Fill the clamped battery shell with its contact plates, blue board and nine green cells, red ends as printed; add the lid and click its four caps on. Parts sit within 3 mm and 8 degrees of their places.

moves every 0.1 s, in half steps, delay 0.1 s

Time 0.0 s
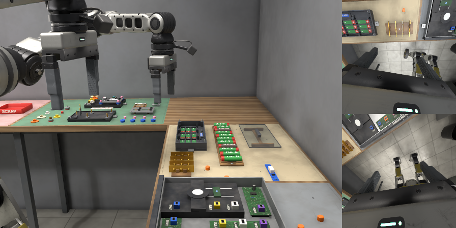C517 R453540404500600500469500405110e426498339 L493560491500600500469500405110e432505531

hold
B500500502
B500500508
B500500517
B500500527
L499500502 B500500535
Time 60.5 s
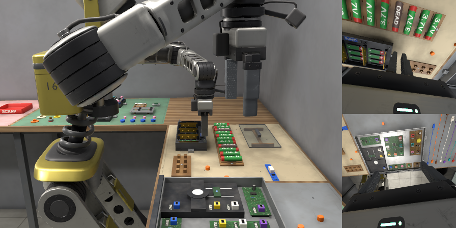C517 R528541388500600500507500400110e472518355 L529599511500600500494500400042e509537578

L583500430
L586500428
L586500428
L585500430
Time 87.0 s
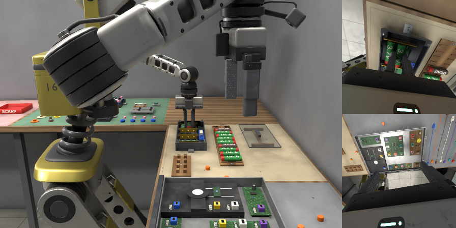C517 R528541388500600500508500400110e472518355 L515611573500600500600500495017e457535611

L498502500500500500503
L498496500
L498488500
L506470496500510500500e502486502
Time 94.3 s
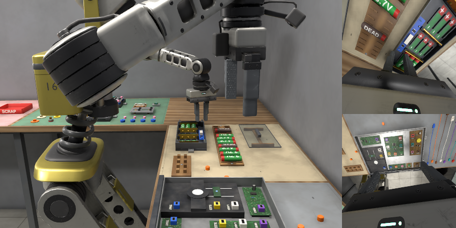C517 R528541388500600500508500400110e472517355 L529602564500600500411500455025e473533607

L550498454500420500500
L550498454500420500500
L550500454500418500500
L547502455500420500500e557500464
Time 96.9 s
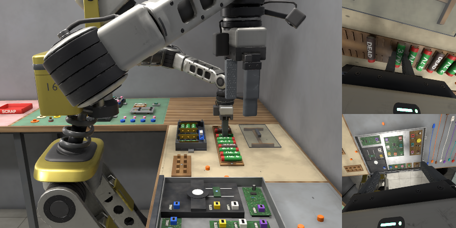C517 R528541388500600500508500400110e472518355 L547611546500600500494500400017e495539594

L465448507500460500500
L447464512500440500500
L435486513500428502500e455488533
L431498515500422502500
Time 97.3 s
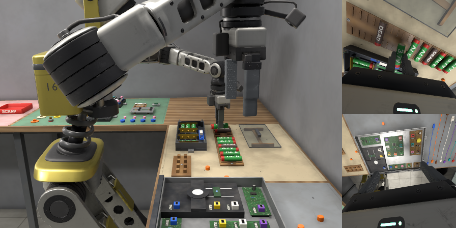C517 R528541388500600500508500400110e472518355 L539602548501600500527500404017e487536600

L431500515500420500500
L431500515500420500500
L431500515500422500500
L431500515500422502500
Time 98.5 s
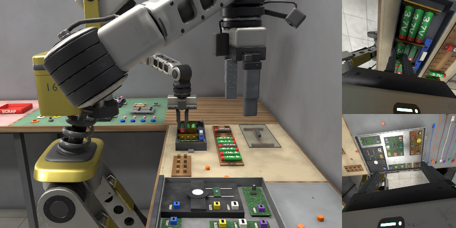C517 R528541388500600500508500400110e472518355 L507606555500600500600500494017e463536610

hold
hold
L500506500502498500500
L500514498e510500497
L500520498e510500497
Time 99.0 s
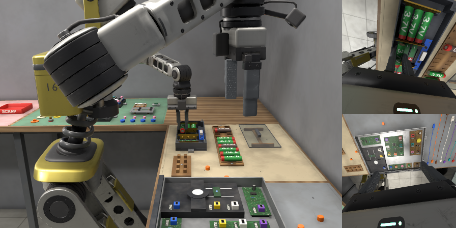C517 R528541388500600500508500400110e472518355 L507607555500600500600500495017e464536610

L500520500
L500518500
L500514500
L500508500
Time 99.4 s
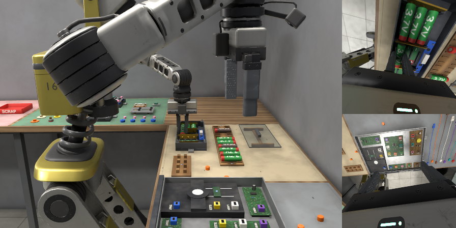C517 R528541388500600500508500400110e472517355 L507611555500600501600500495017e465537609

hold
hold
L500500500500500500510
L500500500500500500503
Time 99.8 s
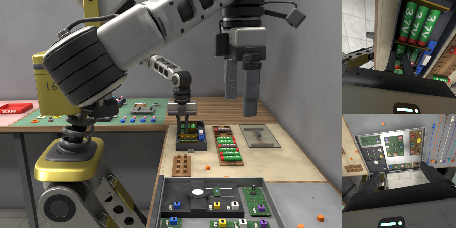C517 R528541388500600500508500400110e472517355 L507612555500600500600500495017e465537609

L500494500
L498484500
L506468496500508500500
L519450493500520500500
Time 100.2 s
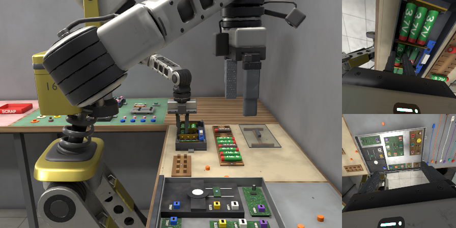C517 R528541388500600500508500400110e472517355 L507610555500600500600500494020e464537609

L535454485500540500505
L556476476500562502500
L569494469500576502500
L573498467500580500500e575500467
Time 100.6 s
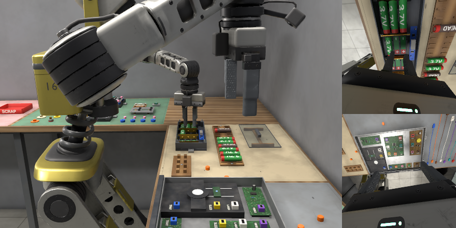C517 R528541388500600500508500400110e472517355 L516602551500600500592500461025e471536608

L571498469500582500500e569498467
L571500469500582500500e563498467
L571500469500582500500e559500464
L572498469498582500500e555500462
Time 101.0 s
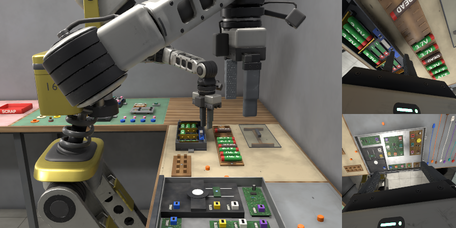C517 R528541388500600500508500400110e472518355 L533602543500600501547501412025e489536598

L568502471498578500500e551504460
L562508473500572498500e545504461
L546516479500554498500e532506470
L523522490500528500500
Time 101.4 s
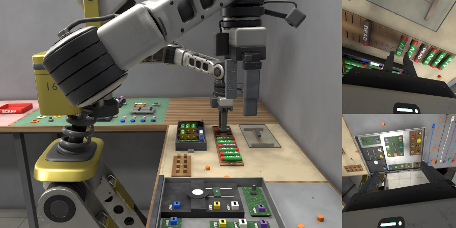C517 R528541388500600500508500400110e472518355 L546604537500600500499500400025e499537590

L506520496
L500512500
L500502500500500498500
hold
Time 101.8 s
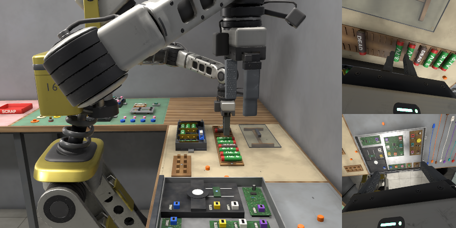C517 R528541388500600500508500400110e472518355 L547606537500600500495500400025e499538589

hold
hold
L500516504
L500530504
L500534504
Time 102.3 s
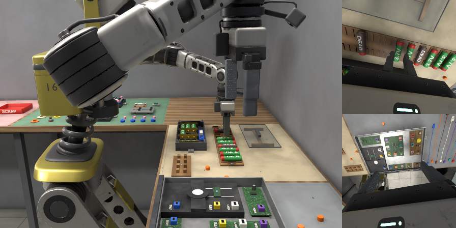C517 R528541388500600500508500400110e472518355 L547607537500600500495500400025e499538590

L500528502
L500516500
L500506498500502500475
hold
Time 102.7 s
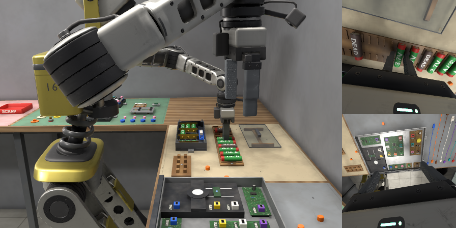C517 R528541388500600500508500400110e472518355 L547613538500600500495500400025e499541589

hold
hold
L500498500
L500484500
L498464502500502500500
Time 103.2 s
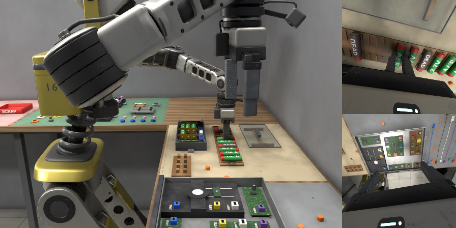C517 R528541388500600500508500400110e472518355 L547613538500600500494500400017e499541589

L485450507500518500500
L471446516500540500500
L456464523500560502500e465476534
L446486528500572502500e459482535
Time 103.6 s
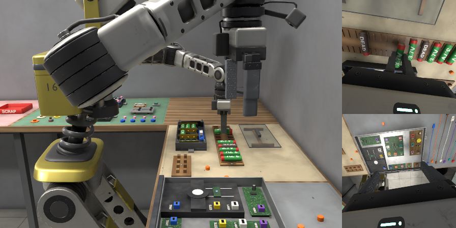C517 R528541388500600500508500400110e472518355 L544604539501600500480500402017e496537592

L442500528500576502500e455490535
L442500530500578500500e451492534
L442500530500578500500
L442500530500578500500
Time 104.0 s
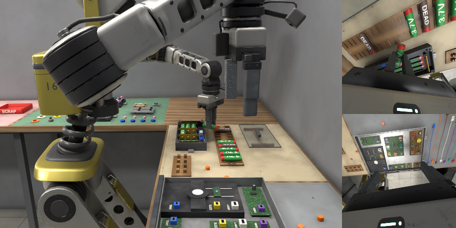C517 R528541388500600500507500400110e472518355 L531602546501600500427501432017e484534602

L442498530500578502500
L444500528500578502500
L448506526500572502500
L456512521500560500500
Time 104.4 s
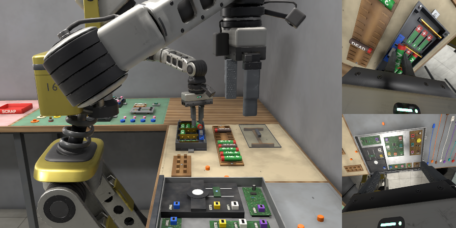C517 R528541388500600500508500400110e472518355 L519602552500600500402500482017e472533607

L473520512500536500500
L490522505500514500500
L498516502
hold
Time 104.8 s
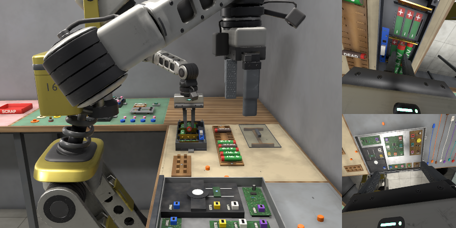C517 R528541388500600500508500400110e472518355 L514606555500600500400500505017e468534609

hold
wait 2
L500508498500502500500
L500518498
L500522500
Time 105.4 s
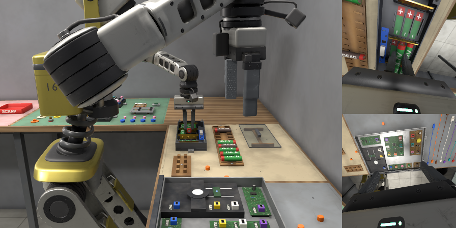C517 R528541388500600500508500400110e472518355 L514607554500600500400500505017e469535608

L500520500
L500512500
hold
hold
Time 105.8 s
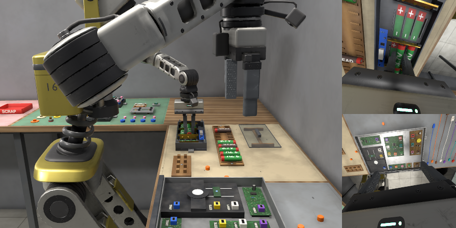C517 R528541388500600500508500400110e472518355 L514611554500600500400500506017e470536608

L498502500500500500510
L498502500500500500503
L492498501
L498486500
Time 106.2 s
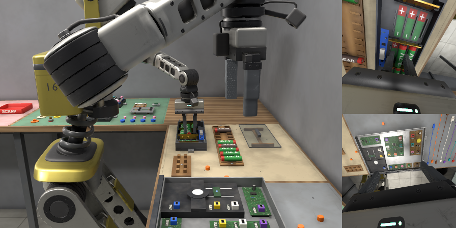C517 R528541388500600500508500400110e472518355 L514611554500600500400500506020e470536608

L504470496502492502500
L519454485500476500500e518482495
L534458474500456500505
L549478464500436500500
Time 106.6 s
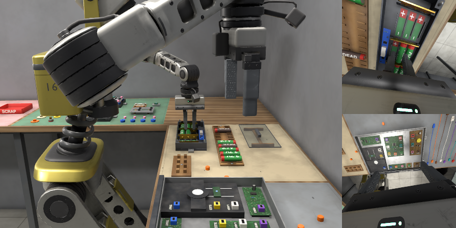C517 R528540388500600500508500400110e472517355 L516604552500600500400500494020e473533607

L557496456500424500500
L558500454500420500500
L558500454500420500500
L560500454500420500500e561502460
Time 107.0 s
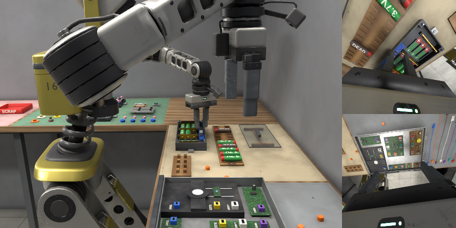C517 R528541388500600500508500400110e472517355 L528602543500600500418500442025e487535600

L560500454500420500500
L560498454500418498500
L555500456500422498500
L551506462500430500500
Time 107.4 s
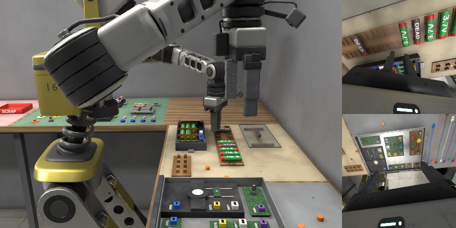C517 R528541388500600500507500400110e472518355 L539602535500600500458500409025e497536592

L536516473500448500500
L517524485500474498500
L506520496500492498500
L500510500
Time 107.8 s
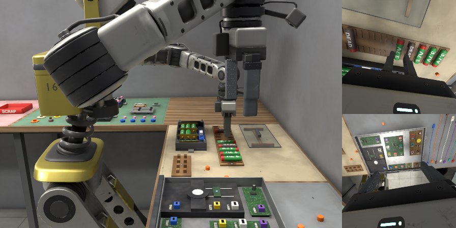C517 R528541388500600500508500400110e472518355 L547606528500600500494500400025e503539585

hold
hold
hold
hold
L500516502
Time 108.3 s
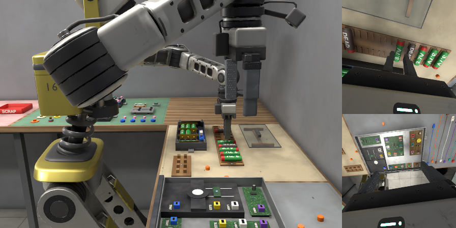C517 R528541388500600500508500400110e472518355 L547606529500600500495500400025e503539585

L500530502500502500500e500506498
L500534502
L500526502
L498516500
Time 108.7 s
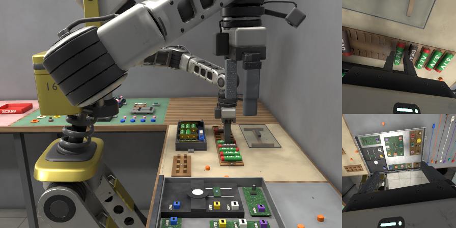C517 R528540388500600500508500400110e472517355 L547611529500600500494500400025e503541585

L500506500500500500475
hold
L500500500
hold
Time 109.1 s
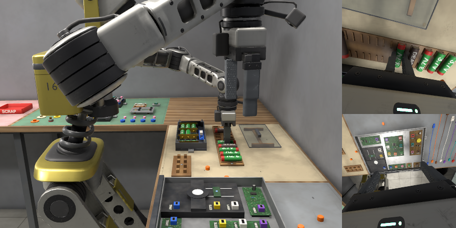C517 R528541388500600500508500400110e472517355 L547613529500600500494500400017e503542584

L500498500
L500482500
L498464502500502500500
L487450511500520500500
L476448522500540500500
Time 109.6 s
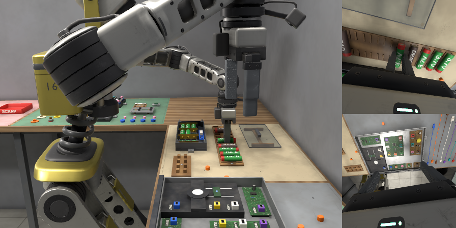C517 R528541388500600500508500400110e472517355 L546609529500600500493500400017e503540585

L463464533500558500500
L457486541500572502500
L453498545500578502500e457488539
L453500545500578500500e453486539
